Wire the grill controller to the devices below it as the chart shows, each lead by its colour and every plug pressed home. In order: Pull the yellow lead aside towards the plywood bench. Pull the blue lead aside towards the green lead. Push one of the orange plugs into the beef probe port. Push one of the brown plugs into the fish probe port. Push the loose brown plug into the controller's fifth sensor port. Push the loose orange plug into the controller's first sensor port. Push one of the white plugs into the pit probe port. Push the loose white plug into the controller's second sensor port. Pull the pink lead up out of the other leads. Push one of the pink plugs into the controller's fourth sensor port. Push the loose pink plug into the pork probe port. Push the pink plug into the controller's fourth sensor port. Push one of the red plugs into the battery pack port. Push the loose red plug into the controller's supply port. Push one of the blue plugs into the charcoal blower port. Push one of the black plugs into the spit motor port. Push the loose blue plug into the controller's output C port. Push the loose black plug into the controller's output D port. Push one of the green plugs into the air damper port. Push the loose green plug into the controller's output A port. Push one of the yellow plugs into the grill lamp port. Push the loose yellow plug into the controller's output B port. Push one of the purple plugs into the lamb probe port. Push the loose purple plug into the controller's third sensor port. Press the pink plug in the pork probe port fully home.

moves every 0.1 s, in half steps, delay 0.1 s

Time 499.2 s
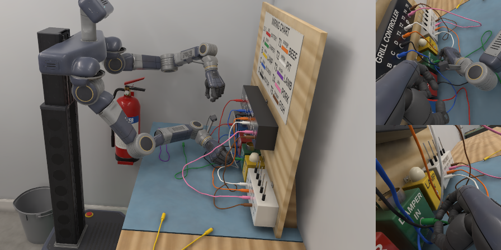C524 R562685575587545481487483402000t516537606i519554609m507545562r490543556l478542550e463667562 L534639629499600503464496593010t517471606i518436607m507456574r490460566l479461560e482618706

hold
hold
R520500500
R510498499t504516491i504484489m500500501r500499501l500500501
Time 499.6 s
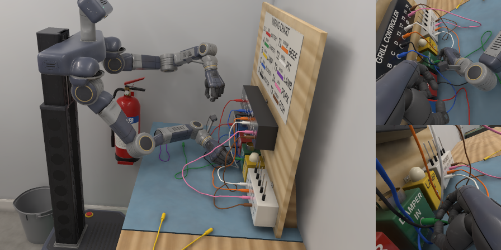C524 R562685575587545481487483402000t516537606i519554608m507545562r490543556l478542550e463667563 L534639629499600503464496593010t517471606i518436607m507456574r490460566l479461560e482618705

R498498498t503506497i501495495m500499505r500498503l501499503
Rt502496501i499507499m500500507r500499505l501498507
R498498500t502492500i499511499m500499509r500498508l501498507
Rt501490502i499511501m499500507r500499507
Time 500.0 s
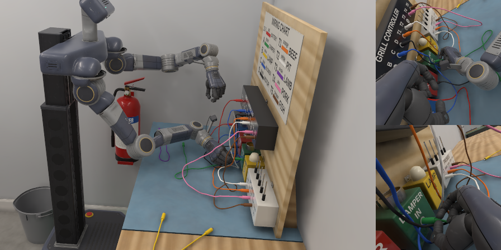C524 R562685576587545482488483402000t517536605i519557607m507544568r490542560l479540555e462668562 L535639629498600503464496593010t517471606i518436607m507456574r490460566l479461560e482618706

R494494499t500494501m499500506r500499506l500499502
R488490501t500498500i500501500m499500504r500500504l500500501
R479482506498498500500m500500503l500500501
R466474517490494499500t500501500m500500501r500500501
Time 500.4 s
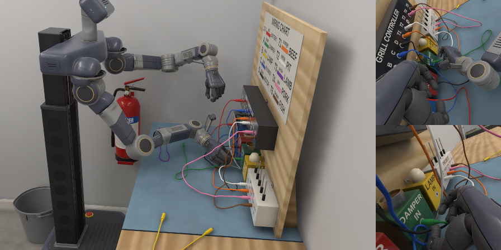C524 R560683576587545482488483402011t518529606i518566608m506543575r490540568l479539559e461668561 L535639629498600503464496593010t517471606i518436607m507456574r490460566l479461560e482618706

R453468528482486498500m500500499r500500499
R440460543472478497500r500500498e470518475
R427452551464472499500e467518471
R419446553464472499500e464520473
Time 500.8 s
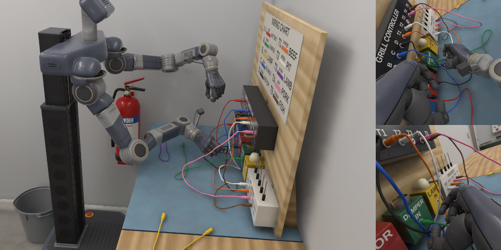C524 R547674585590541487504463407010t518529607i518565608m506543575r490540567l479539560e454673556 L535639629498600503464496593010t517471606i518436607m507456574r490460566l479461560e482617706

R415442550466474497500t500499500i500501500e464518475
R414436542468476497500e466514477
R412432534470478497500e466512475
R415434524474480498500e470510477
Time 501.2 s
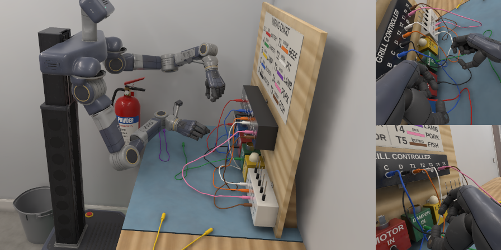C524 R531662595592538494518444419011t518529607i518566608m506543575r490540566l479539560e447676552 L535639629498600503464496593010t517471606i518436607m507456574r490460566l479461560e482617706

R424436515478484498500e478506478
R439446508484488499500e486500483
R453460504488492499500e491498485
R474478500494496497500e497500492
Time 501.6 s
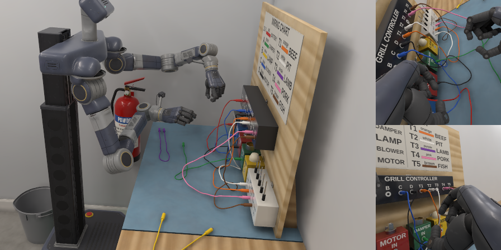C524 R516649598593537499526433430011t518529607i518566608m506543575r490540566l479539560e442677547 L535639629498600503464496593010t517471606i518436607m507456574r490460566l479461560e482617706

hold
hold
hold
hold
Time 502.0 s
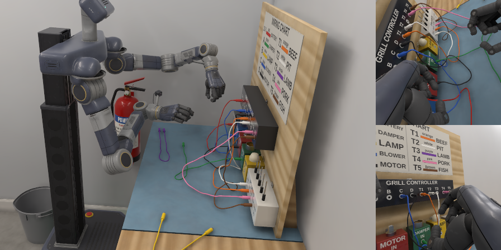C524 R514648598593536499526432432011t518529607i518566608m506543575r490540566l479539560e442677546 L535639629498600503464496593010t517471606i518436607m507456574r490460566l479461560e482618706

hold
R498498502
hold
R498500502
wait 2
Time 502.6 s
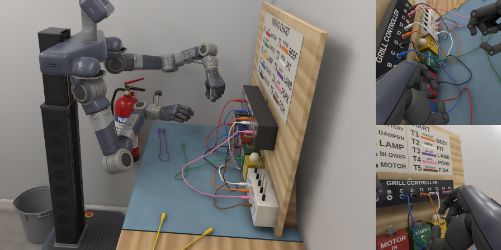C524 R514648598593536499526432432011t518529607i518566608m506543575r490540566l479539560e442677547 L535639629498600503464496593010t517471606i518436607m507456574r490460566l479461560e482618706

hold
B499497500
B496489500
B492477500
B487466500
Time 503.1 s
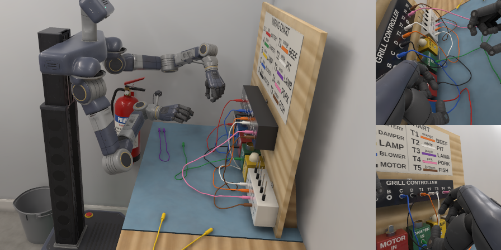C524 R513648596593537499526431432011t518529607i518566608m506543575r490540566l479539560e440677542 L534639627498600503464497593010t517471606i518436607m507456574r490460566l479461560e480618701

B483456499
B481449499
B479444499
B478442499
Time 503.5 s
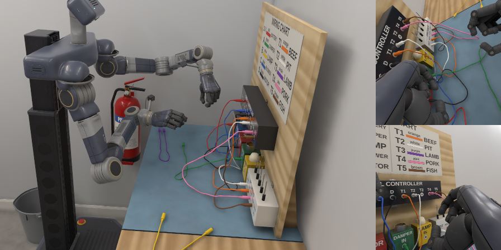C524 R506648578593536499526432432011t518529607i518566608m506543575r490540566l479539560e433677527 L526639609499600503465496593010t517471606i518436607m507456574r490460566l479461560e474617686

B478441499
B479444500
B481450500
B484457499
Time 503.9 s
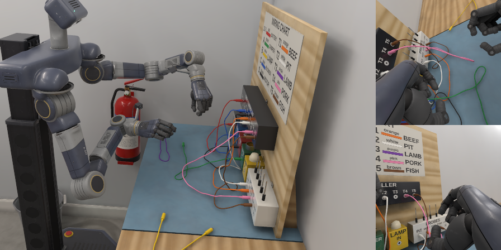C524 R495648553593536499526432431011t518529607i518566608m506543575r490540566l479539560e423677502 L516639583499600503465496594010t517471606i518436607m507456574r490460566l479461560e464618660

B488466499
B492477500
B496489500
hold
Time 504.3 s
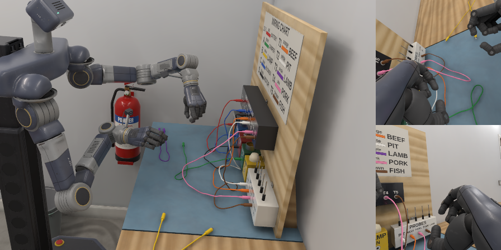C524 R489648536593536499526432431011t518529607i518566608m506543575r490540566l479539560e417677486 L510639567499600504465496594010t517471606i518436607m507456574r490460566l479461560e458618645

hold
hold
R496498496500500500500
hold
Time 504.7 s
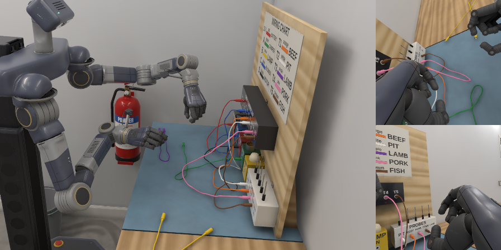C524 R489648537593536499526432432011t518529607i518566608m506543575r490540566l479539560e416677486 L510639568498600503465496594010t517471606i518436607m507456574r490460566l479461560e458618644

R496498498
hold
hold
hold
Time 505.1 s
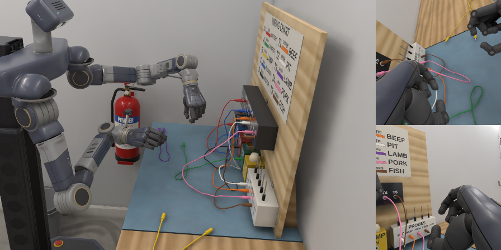C524 R489648537593537499526432432011t518529607i518566608m506543575r490540566l479539560e416677486 L510639567499600503465496594010t517471606i518436607m507456574r490460566l479461560e458618644

R502500500 L496508522500494500500
R508500501 L496518548500488500500
L495526572500482500500
R500500500 L496532588500476500500e456526560
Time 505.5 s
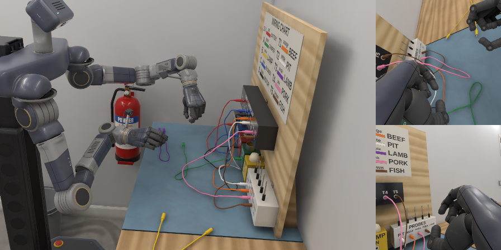C524 R490648537593537499526432432011t518529607i518566608m506543575r490540566l479539560e417677486 L510641572498600503461496592010t517471606i518436607m507456574r490460566l479461560e455620648

L495540598498472500500e446530565
L494542604498468498500
L494544606500466498500
L496546606500464500500
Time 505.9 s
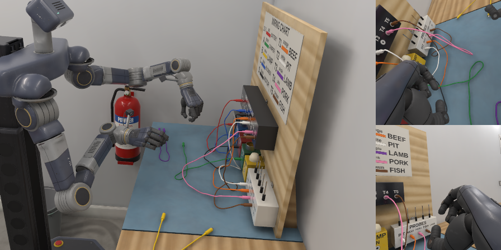C524 R490648537593537499526432432011t518529607i518566608m506543575r490540566l479539560e417677486 L509650594498600502442498582010t517471606i518436607m507456574r490460566l479461560e443627663

L496550604500462500500e432532542
L494550604500458500500e432528536
L495552600500454500500e433534528
L495552594500450498500e438534520
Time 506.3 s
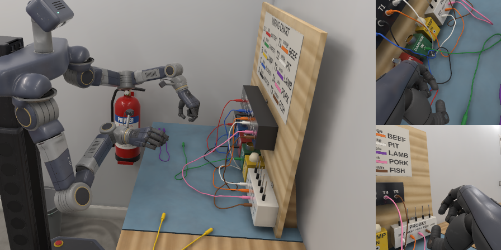C524 R490648537593537499526432432011t518529607i518566608m506543575r490540566l479539560e417677486 L509661617498600501421498561010t517471606i518436607m507456574r490460566l479461560e428635672

L496550582500448498500
L496548566502450498500
L496542548502454498500
L497534532500460498500
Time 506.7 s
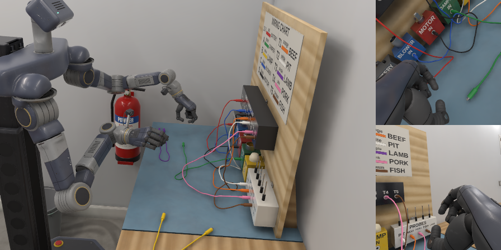C524 R490648537593537499526432432011t518529607i518566608m506543575r490540566l479539560e417677486 L508674637499600500403499523010t517471606i518436607m507456574r490460566l479461560e414644675

L498528518500472500500
L497524510502484500500
L498514504502492500500
hold
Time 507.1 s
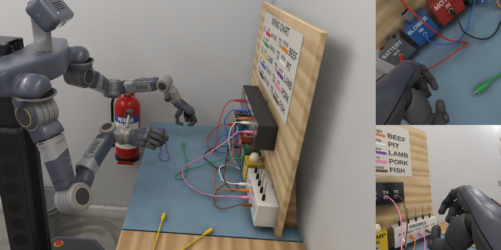C524 R490648537593537499526432432011t518529607i518566608m506543575r490540566l479539560e417677486 L508680641500600500400500504010t517471606i518436607m507456574r490460566l479461560e413648674

hold
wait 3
R498498496 L498498496
hold
L498498496
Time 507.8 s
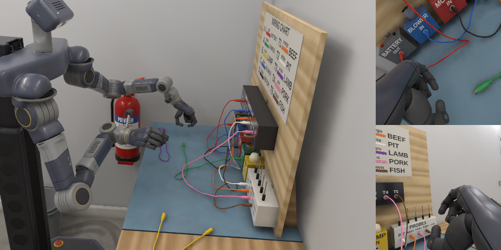C524 R490648537593537499526432432011t518529607i518566608m506543575r490540566l479539560e417677486 L508680641500600500400500504010t517471606i518436607m507456574r490460566l479461560e413648674

hold
hold
L496504480500498498500e504500498
L494512461
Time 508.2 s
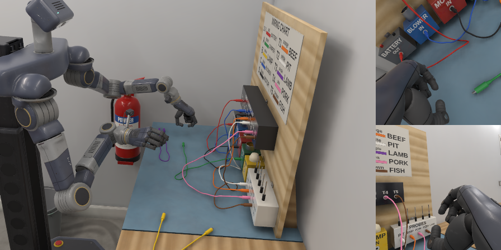C524 R490648537593537499526432432011t518529607i518566608m506543575r490540566l479539560e417677485 L508680641500600500400500503010t517471606i518436607m507456574r490460566l479461560e413648674

L493524445500496500500
L494538437500492500500
R498500498 L495548447
L495554465500496500500
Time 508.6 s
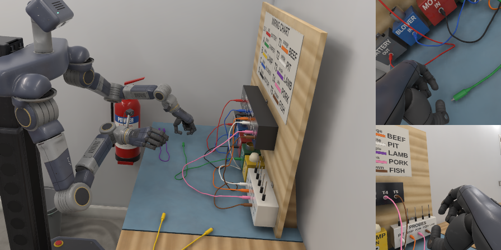C524 R490648537593537499526432432011t518529607i518566608m506543575r490540566l479539560e417677485 L507687629500600500400500499010t517471606i518436607m507456574r490460566l479461560e415651670

L497546484e497518488
L497534494
L498522498
L498512498
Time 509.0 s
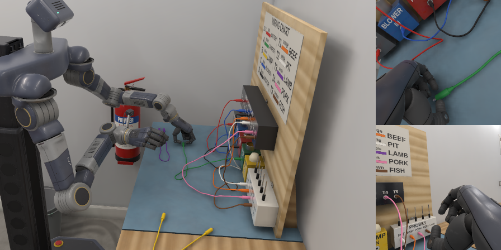C524 R490648537593537499526432432011t518529607i518566608m506543575r490540566l479539560e417677485 L507696626500600500400500498010t517471606i518436607m507456574r490460566l479461560e415656667

L498504498
hold
hold
Lt500496500i500504500
Lt500495500
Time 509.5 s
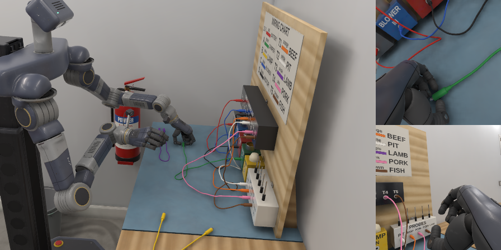C524 R490648537593537499526432432011t518529607i518566608m506543575r490540566l479539560e417677485 L507698625500600500400500498010t517471606i518436607m507456574r490460566l479461560e414657667

Li500504500
Li500504500
Lt500499500i500504500
Lt500498500i500505500
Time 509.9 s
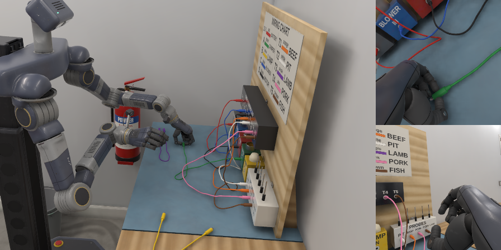C524 R490648537593537499526432432011t518529607i518566608m506543575r490540566l479539560e417677485 L507698625500600500400500498002t517466606i518441608m507456574r490460566l479461560e414657667

Lt500499499i500502499
Lt501493495i501507495m500500498r500500498l500499498
L498500500t502486491i503512491m500500497r500500497l501500497
Lt502486492i503513492m500500497r500500497l501500497
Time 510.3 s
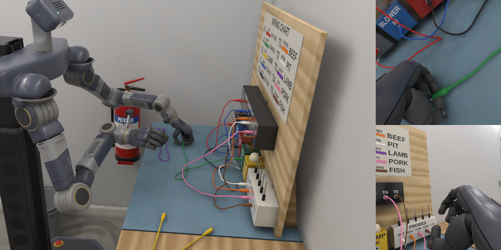C524 R490648537593537499526432432011t518529607i518566608m506543575r490540566l479539560e417677485 L507698625500600500400500498000t517465605i519443607m507456572r490460565l479461558e414657667

Lt502486493i503514493m500500497r500500497l501500497
Lm500500497r500500497
Lt502486493i503514492m500500497r500500497l500500498
Li503514491m500500497r500500497l500500498
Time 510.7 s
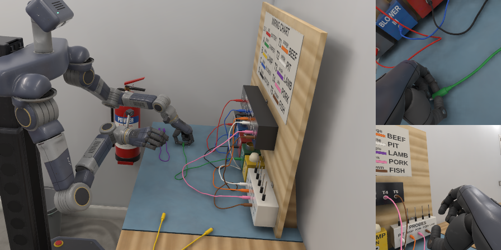C524 R490648537593537499526432432011t518529607i518566608m506543575r490540566l479539560e417677485 L507698626500600500400500498000t518464605i519443607m507456568r490460561l479461555e414657667

hold
L498496498m500500497r500499498l500499498
L498486496
L499472494
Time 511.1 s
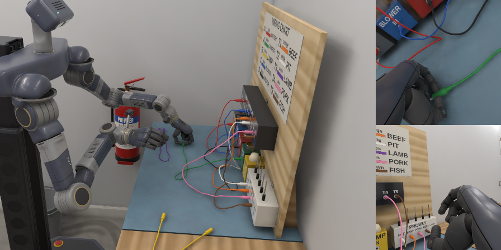C524 R490648537593537499526432432011t518529607i518566608m506543575r490540566l479539560e417677485 L507697626500600500400500498000t518464605i519443607m507456565r490459558l479460553e414657667

L499460488500506498500m500499498r499499498l500499499
L500452480500512500500
L501448466500520500500e529466511
L500444454500528500500r500498499l500499499
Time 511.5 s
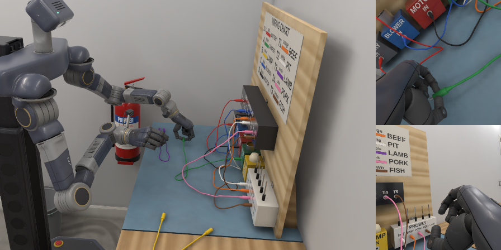C524 R490648537593537499526432432011t518529607i518566608m506543575r490540566l479539560e417677485 L507688622500600500400500504000t518464605i519443607m507455563r490458556l478459551e417654668

L502444438500534502500
L505444424500538502500
L504446412500538500500
L505450406500536500500e565462476
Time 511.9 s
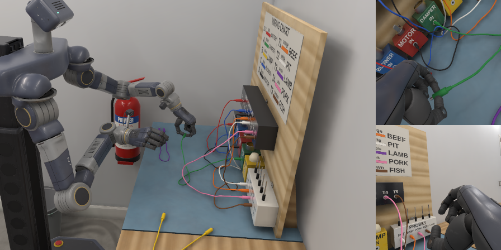C524 R490648537593537499526432432011t518529607i518566608m506543575r490540566l479539560e417677485 L508676608499600500405499530000t518464605i519444607m507455563r490457556l478458550e426646668

L505454402500534500500e567462468
L503458400500534500500e566468458
L501464398500534500500e563470452
L503468398500534500500
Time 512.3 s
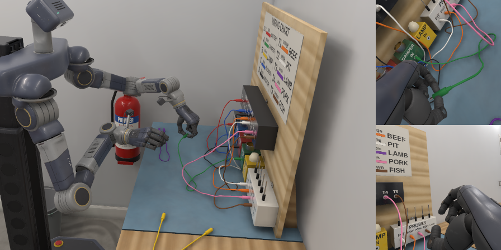C524 R490648537593537499526432432011t518529607i518566608m506543575r490540566l479539560e417677486 L509667586499600501416499554000t518464605i519444607m507455563r490457556l478458550e440638661

L503468398500534500500
L501472398500534500500
L499474400500536500500e549474430
L499478403500536500500e543472432
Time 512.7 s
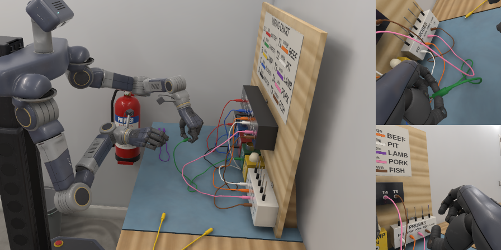C524 R490648537593537499526432432011t518529607i518566608m506543575r490540566l479539560e417677486 L510660561499600502436497577000t518464605i519444607m507455563r490457556l478458550e455631644

L498480413500536500500
L495484425500534500500
L495490441500528500500
L494494457500522500500
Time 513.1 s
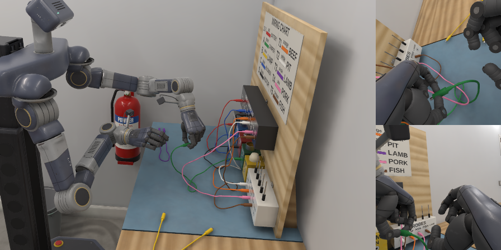C524 R490648536593537499526432432011t518529607i518566608m506543575r490540566l479539560e417677486 L510657546499600503455497589000t518464605i519444607m507455563r490457556l478458550e461627633

L493494467498516500500
L492496473498508500500
L495498486
L496498496500500498500
